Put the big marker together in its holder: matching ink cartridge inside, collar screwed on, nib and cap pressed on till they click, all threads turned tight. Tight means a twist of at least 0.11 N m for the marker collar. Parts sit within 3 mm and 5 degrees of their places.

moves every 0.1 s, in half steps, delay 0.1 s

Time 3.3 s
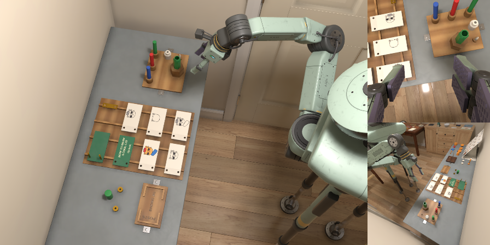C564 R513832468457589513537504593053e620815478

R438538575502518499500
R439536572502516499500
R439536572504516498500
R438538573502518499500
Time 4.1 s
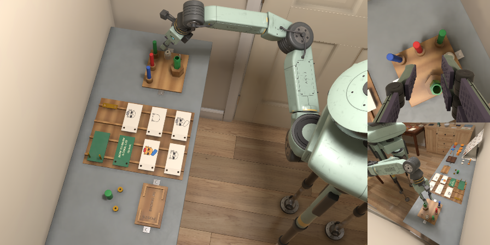C564 R486849501466591523559502580032e594818480

R445534565504514498500
R453530554504512498500
R467524538503510501500
R481520520501506502500
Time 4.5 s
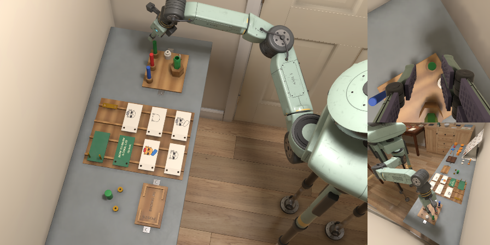C564 R476856513470591527567500574032e581821478

R493512508
hold
hold
hold
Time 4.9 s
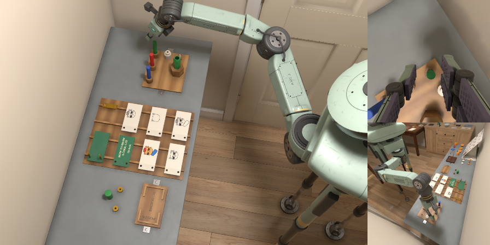C564 R475857514470591527567500574032e580822478

R501512502
R502526504
R502538504
R503538501
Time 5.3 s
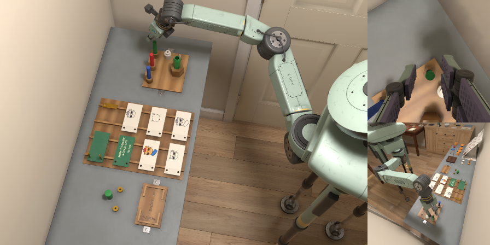C564 R476863514470591527567500574032e581824480

R503532501
R501522502
R500510500
hold
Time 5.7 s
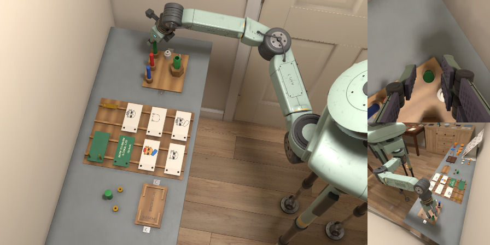C564 R476868514470591527567500574032e582827480

R500500500
hold
R500500500500500500467
hold
hold
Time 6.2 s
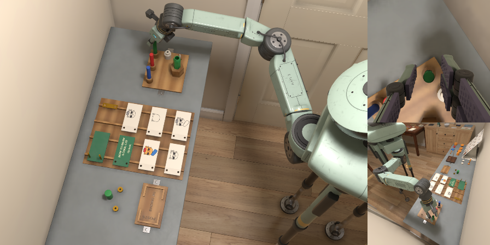C564 R476868514470591527567500574026e582827480

hold
hold
hold
hold
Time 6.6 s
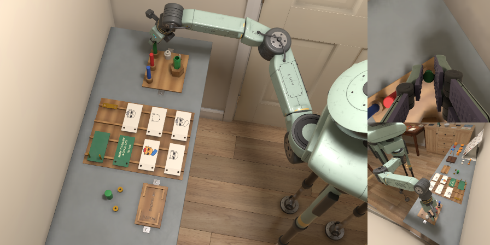C564 R476867514470591527567500574014e582827480

hold
R500498500
R500482500
R500460500
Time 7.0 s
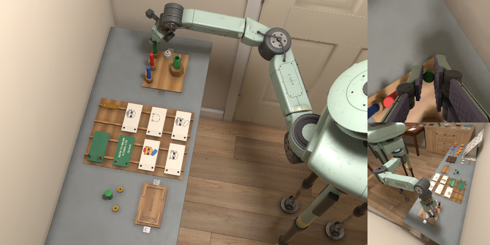C564 R476865514470591527567500574013e582826480

R500432500
R505416496
R520412481
R540424467e533466495
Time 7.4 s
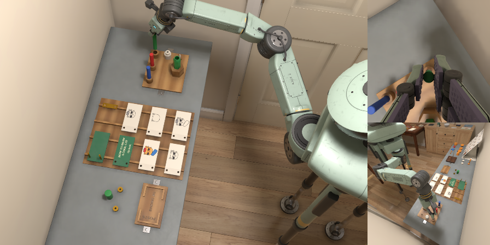C564 R478849512469591527567500574013e582818477

R557450452e553490508
R569474442e563506516
R569486442e566504512
R560490451e556496506
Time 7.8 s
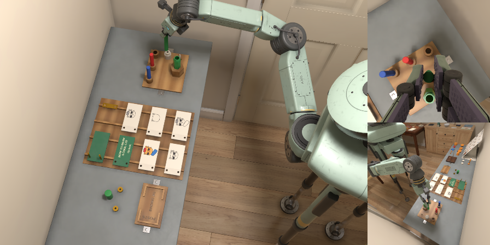C564 R491841501469591528567500574013e595817480

R542498464e537496502
R527504478e523500502
R513504489
hold
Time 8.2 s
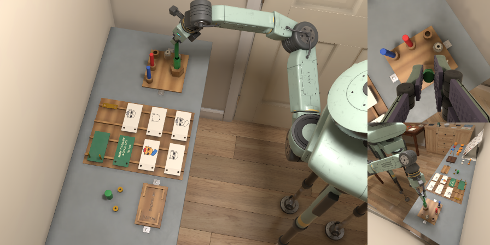C564 R498841495470591527567500574013e601816480

hold
hold
R500512500
R500524500
R500536500
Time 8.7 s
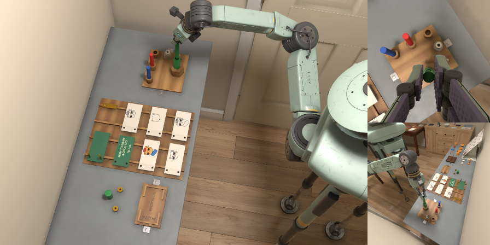C564 R498842495470591527567500574013e602817480

R500546500
R500556500
R500558500
R500558500
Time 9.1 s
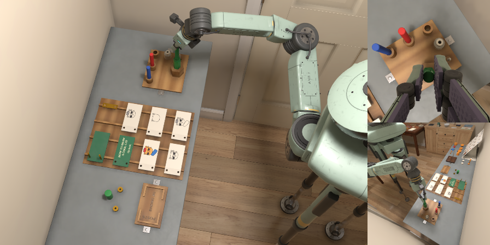C564 R498853495470591527567500574013e604823482

R500552500
R500542500
R500528500
R500514500
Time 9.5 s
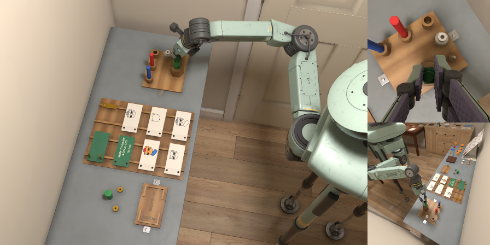C564 R498863495470591527567500574013e605827484

hold
hold
hold
R500500500500500500514
hold
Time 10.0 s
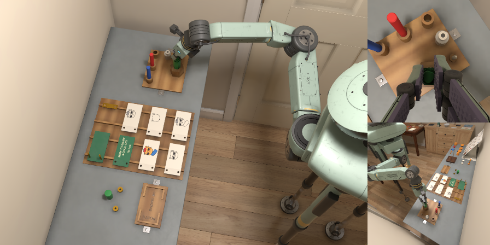C564 R498865495470591527567500574013e605827484

hold
hold
hold
hold
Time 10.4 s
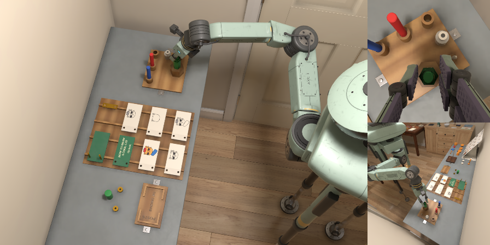C564 R498865495470591527567500574028e605827484

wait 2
R497496508498492496511
R491494518497482490500
R485500525496474487500
R481506529494470483500
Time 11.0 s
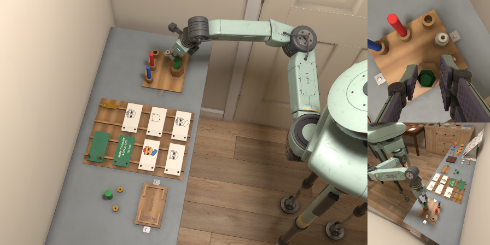C564 R497864498472593523560498580035e601827484

R483508533494468483500
R483508533494466483500
R483510533494466483500
R483512533496466482500
